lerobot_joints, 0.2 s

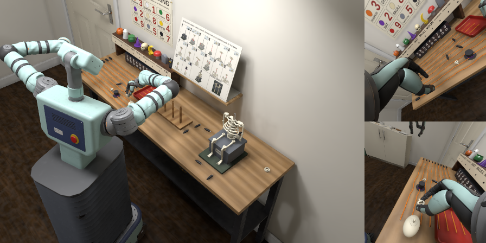R joints 96 35 -95 82 134 -34 5, 499 75 86, -36 24 -90, 55 84 0, 5, tips 13 26 104, 13 51 106, 6 37 56. L joints 81 105 -75 117 99 -51 42, 488 376 190, 0 -1 -100, -98 18 0, 12, tips 12 -22 105, 13 -57 105, 6 -36 63. Torso joints 213. Base. Camera -793 -1002 1409, 64 35 -68, 49 -87 1
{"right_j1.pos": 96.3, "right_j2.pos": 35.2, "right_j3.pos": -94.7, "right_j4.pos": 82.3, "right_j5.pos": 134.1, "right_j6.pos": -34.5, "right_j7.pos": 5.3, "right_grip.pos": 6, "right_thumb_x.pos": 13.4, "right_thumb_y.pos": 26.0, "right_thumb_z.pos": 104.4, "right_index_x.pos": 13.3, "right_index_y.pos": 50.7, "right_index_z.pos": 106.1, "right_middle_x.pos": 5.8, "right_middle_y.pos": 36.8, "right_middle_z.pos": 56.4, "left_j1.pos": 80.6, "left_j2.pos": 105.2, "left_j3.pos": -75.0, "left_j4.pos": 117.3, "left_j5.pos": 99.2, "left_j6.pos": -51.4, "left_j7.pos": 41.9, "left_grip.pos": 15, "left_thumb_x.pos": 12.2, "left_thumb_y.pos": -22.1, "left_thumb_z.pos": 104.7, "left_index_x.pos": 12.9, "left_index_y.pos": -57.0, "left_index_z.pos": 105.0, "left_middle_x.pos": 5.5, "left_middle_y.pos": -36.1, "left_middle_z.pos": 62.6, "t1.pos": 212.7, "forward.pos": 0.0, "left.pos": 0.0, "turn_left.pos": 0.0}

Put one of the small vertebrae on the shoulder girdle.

{"right_j1.pos": 96.9, "right_j2.pos": 44.6, "right_j3.pos": -94.3, "right_j4.pos": 90.6, "right_j5.pos": 136.0, "right_j6.pos": -36.3, "right_j7.pos": 4.3, "right_grip.pos": 0, "right_thumb_x.pos": 13.4, "right_thumb_y.pos": 33.7, "right_thumb_z.pos": 102.6, "right_index_x.pos": 14.3, "right_index_y.pos": 42.7, "right_index_z.pos": 103.1, "right_middle_x.pos": 5.8, "right_middle_y.pos": 36.8, "right_middle_z.pos": 55.4, "left_j1.pos": 80.4, "left_j2.pos": 105.1, "left_j3.pos": -75.1, "left_j4.pos": 117.2, "left_j5.pos": 99.1, "left_j6.pos": -51.2, "left_j7.pos": 41.8, "left_grip.pos": 14, "left_thumb_x.pos": 12.1, "left_thumb_y.pos": -22.2, "left_thumb_z.pos": 104.7, "left_index_x.pos": 12.8, "left_index_y.pos": -56.9, "left_index_z.pos": 105.0, "left_middle_x.pos": 5.5, "left_middle_y.pos": -36.4, "left_middle_z.pos": 62.2, "t1.pos": 213.4, "forward.pos": 0.0, "left.pos": 0.1, "turn_left.pos": 0.0}
